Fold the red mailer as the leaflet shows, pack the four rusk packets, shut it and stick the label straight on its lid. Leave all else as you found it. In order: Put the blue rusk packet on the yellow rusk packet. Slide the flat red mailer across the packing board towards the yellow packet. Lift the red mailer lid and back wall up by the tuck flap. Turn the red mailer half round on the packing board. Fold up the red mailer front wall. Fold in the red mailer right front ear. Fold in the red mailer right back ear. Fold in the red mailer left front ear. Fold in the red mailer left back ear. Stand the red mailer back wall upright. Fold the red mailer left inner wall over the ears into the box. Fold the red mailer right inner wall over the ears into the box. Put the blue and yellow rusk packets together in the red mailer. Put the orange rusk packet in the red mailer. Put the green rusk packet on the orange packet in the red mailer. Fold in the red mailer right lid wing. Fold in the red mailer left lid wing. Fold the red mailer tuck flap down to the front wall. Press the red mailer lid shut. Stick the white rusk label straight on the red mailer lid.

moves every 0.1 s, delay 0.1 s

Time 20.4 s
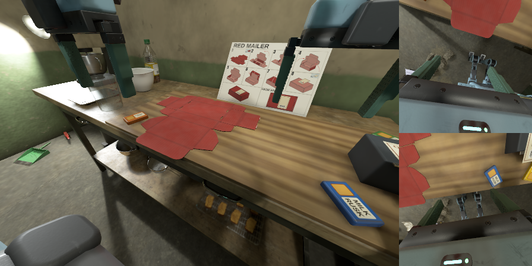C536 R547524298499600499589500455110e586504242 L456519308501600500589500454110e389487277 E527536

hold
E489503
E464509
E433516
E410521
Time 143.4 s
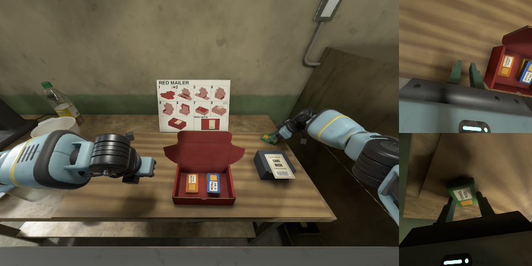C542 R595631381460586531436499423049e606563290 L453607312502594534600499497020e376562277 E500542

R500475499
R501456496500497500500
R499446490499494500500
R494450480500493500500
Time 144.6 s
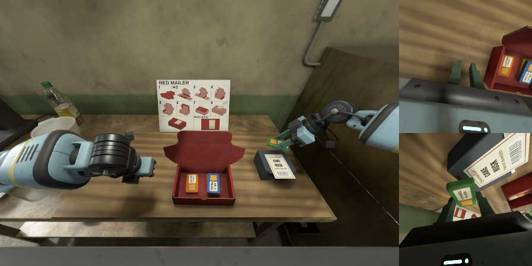C542 R578603339455587521457500409049e636545258 L453607312502594534600499497020e376562277 E500542

R470499444499493501500
R464501450499492501500
R455504459499492500500
R447506467499492500500e494498515
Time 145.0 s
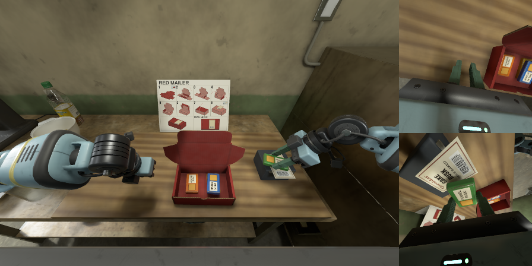C542 R563603318453587516467499405049e639546252 L453607312502594534600499497020e376562277 E500542

R444506470500492501500e489497524
R443505474500492501500e484497532
R442506478500493500500e477499541
R441504488500493500500e469499547
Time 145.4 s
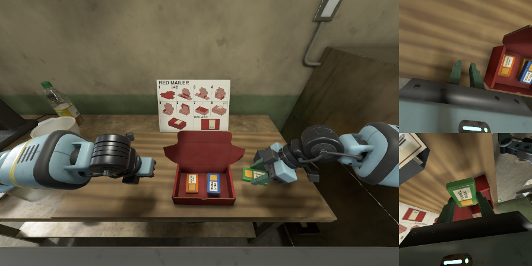C542 R539606307452587510478500402049e633544265 L453607312502594534600499497020e376562277 E500542

R438505496500492500500e460500552
R437505502500492501500e453500551
R437505503500493501500
R438505504500493500500
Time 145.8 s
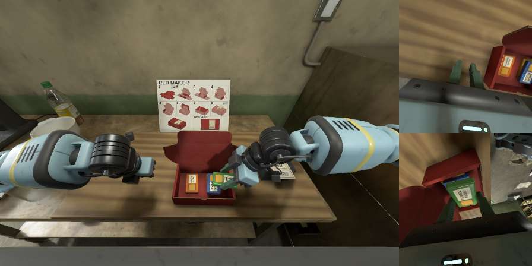C542 R512608306450587504489499401049e613544287 L453607312502594534600499497020e376562277 E500542

R439506504500493500500
R450517505500495501500e452511525
R466535505501497501500e464519515
R483539504
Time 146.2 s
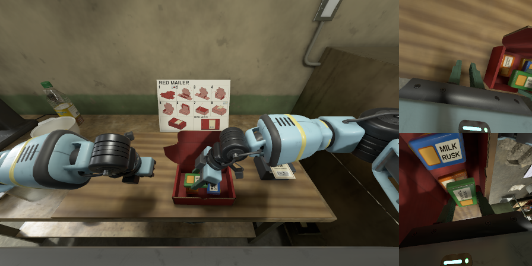C542 R491616308450587500497499400049e593550299 L453607312502594534600499497020e376562277 E500542

R495531502
R500519501500500500500
R501511500500500500514
R501505500500500500513
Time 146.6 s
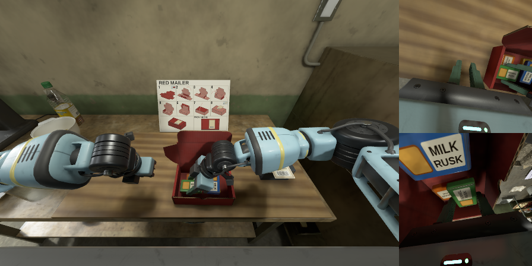C542 R488625308450586500498499400056e590556299 L453607312502594534600499497020e376562277 E500542

hold
hold
hold
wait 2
R502485500
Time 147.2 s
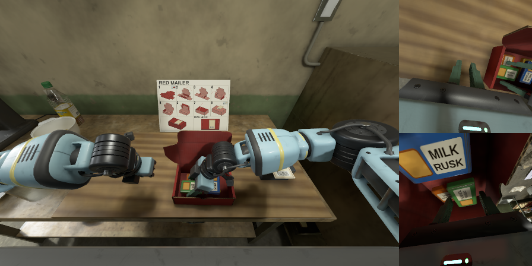C542 R489626308450586500497499400062e590556299 L453607312502594534600499497020e376562277 E500542

R505461498
R507455498
R509470498500500499494e510479497
R522485498500500502500e525491489 L511501500
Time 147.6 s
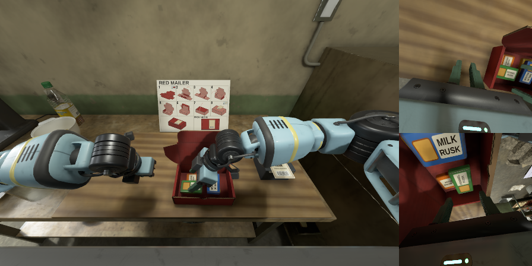C542 R492611308450587501497499400056e594547298 L453607312502594534600499497020e376562277 E500542

R544492498500500507494e552502473 L529501500
R559494498500500511500e567508458 L542501499
R564496497500500512494e566510448 L545501497500500501494
R561494498500499511500 L539503496
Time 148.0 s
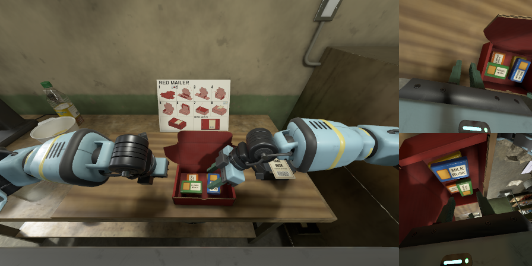C542 R514608306439579501497499400044e619549281 L467608311502594534600499497017e389565288 E500542

R559493500500499510494 L532507495500500500494
R556490507500500511500 L521506496500500500495
R554487516500500511494 L510503498
R546484527500500511500 L502501500501500500497
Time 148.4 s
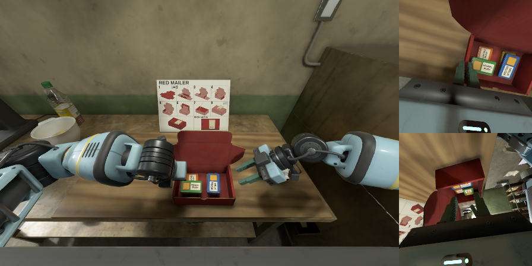C542 R538604310427568501497499400032e636552259 L477610309501594534600500497007e399568294 E500542

R535484536500499511494
R521487543500499510500 L499500500
R507492546500500509494e487506524
R498496538500500507500e486505524
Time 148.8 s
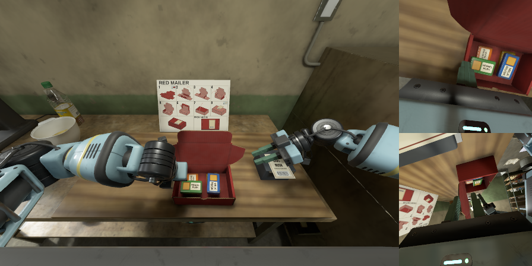C542 R549598327417556501498499400020e635555261 L477610309501594535600500497000e400568293 E500542

R497498523501500504494
R498498510501500502500
R500500504500500501495
hold
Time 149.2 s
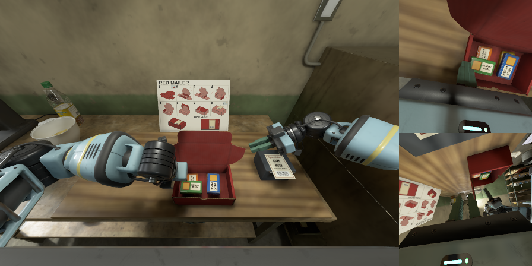C542 R548597333415552501498499400009e632556266 L477610309501594535600500497000e400568294 E500542

hold
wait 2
R500500500
R500500502500500500503 L501500502 B498500500
R501500504500500500503 L501500504 B496501500
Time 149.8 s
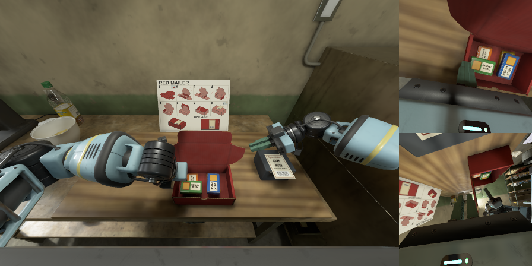C542 R548597334415552501498499400009e631556266 L477610309501594535600500497000e400568293 E500542

R502499505500500500496 L502500506 B494502500
R502499507500500500496 L503500508 B492503500
R502500510 L503500510 B490503500
R504500512 L503500511 B488504500
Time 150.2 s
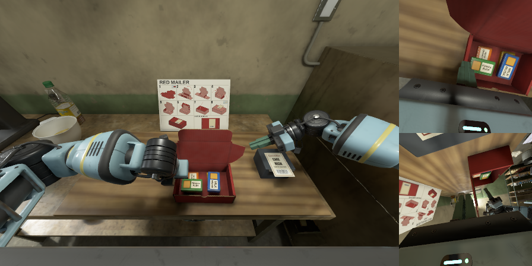C542 R549597336415552501499499400005e630557267 L479610312501594535600500497000e401567293 E500542

R505500513 L504500513 B487504500
R504500513 L504500513 B486505500
R504500514 L504500514 B486505500
R504500515 L504500515 B485505500
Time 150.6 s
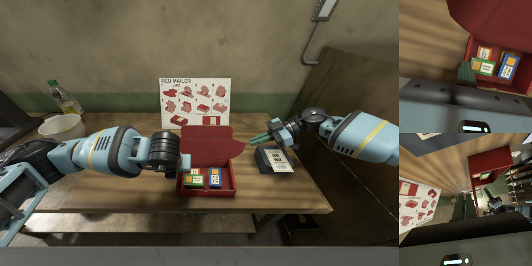C542 R551597342415552501498499400005e627557271 L480610318501594535600500497000e402567294 E500542

R505500515 L505500515 B485504500
R505500514 L505500514 B486504500
R505500513 L505499513 B487504500
R503500512 L503500512 B488504500
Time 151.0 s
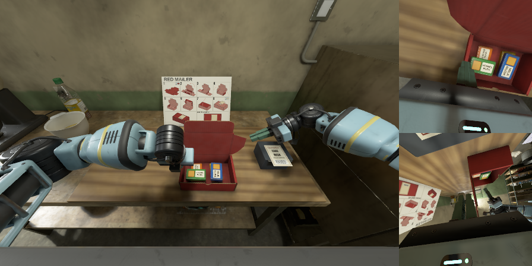C542 R553597348415552501498499400005e624558275 L482610324501594535600500497000e405566296 E500542

R503500511 L502500511 B489503500
R502500509 L502500509 B491503500
R502500507 L503500506 B494502500
R502500505 L502500504 B496501500
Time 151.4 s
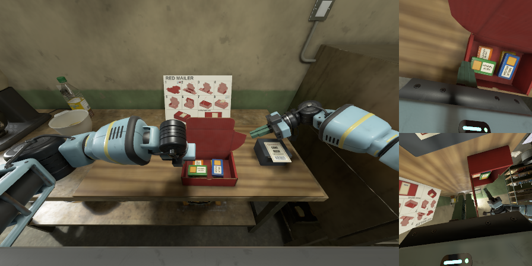C542 R554597352415552501498499400005e621559278 L483610328501594535600500497000e406566297 E500542

hold
hold
hold
hold
R487502499 L501510501
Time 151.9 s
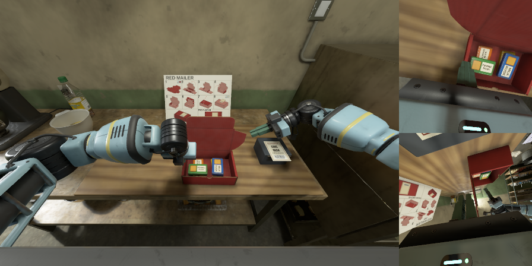C542 R554597353415552501498499400005e621558279 L484610329501594535600500497000e407565297 E500542

R474503498 L503519501
R467503499 L502519500
R471501499501500500511 L500511500
R482500494 L499508500
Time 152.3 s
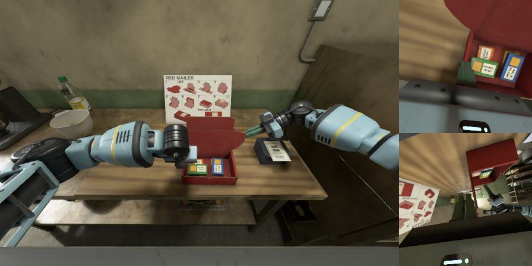C542 R544598353415552501499499400005e618559281 L485615330501594535600500497000e407568297 E500542

R495500489500500500528 L499508500499500500500
R498500487
R495500487499500500522
R489499489
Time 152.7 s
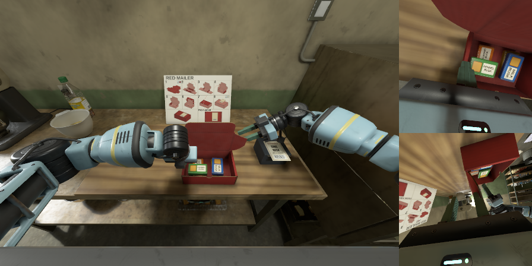C542 R541598348415552501498500400043e621559278 L484615330502594535600499497000e407568297 E500542

R483499491500500500506
R479500494
R479499497
R479499500e493496508
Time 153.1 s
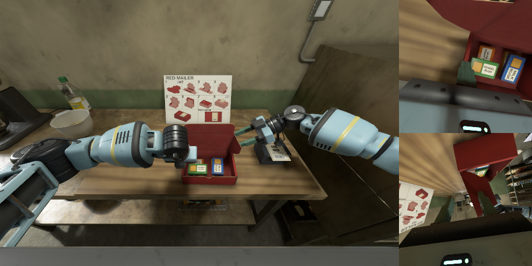C542 R535598345415553501498499400056e621559279 L484615330501594535600500497000e407568297 E500542

R479499502500500500486
R479500504
R481500507500500500473
R488500506
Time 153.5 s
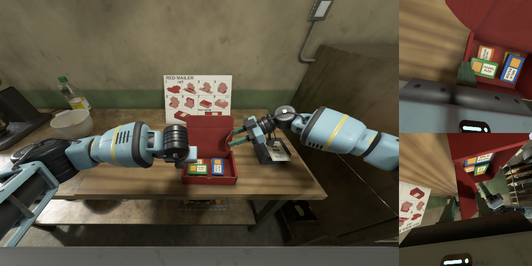C542 R526598346415553501499499400036e617559283 L485615330502594535600499497000e407568297 E500542

R493500503500500500471
R497500502
R497500502 L497505501498499499500
L489493504493497489500
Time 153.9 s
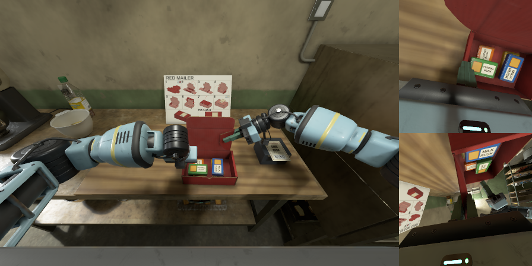C542 R524598346415553500499499400007e615559284 L485615330502594535600499497000e407568297 E500542

L479478508487494479500
L472470516485492474500
L471472521484492473500
L471476524485493473500
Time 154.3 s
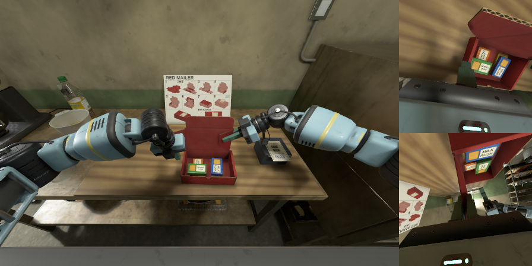C542 R523598346415553501499499400007e615559284 L476606334528594519595470508000e391567288 E500542

L472477527485493473500
R500500500 L477481531485492473500
L486485533485492474500
L501490532487494478500
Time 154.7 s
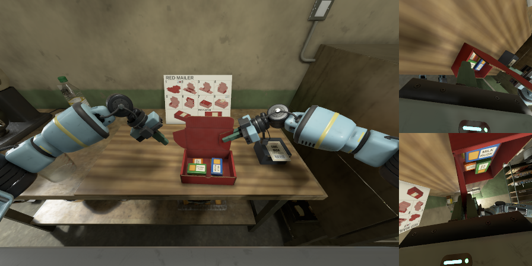C542 R523598346415553501499499400007e615559284 L465597347561579504575440528000e386570284 E500542

L516495526490495482500
L532498514494497490500
L539500500
L527500486500499500500
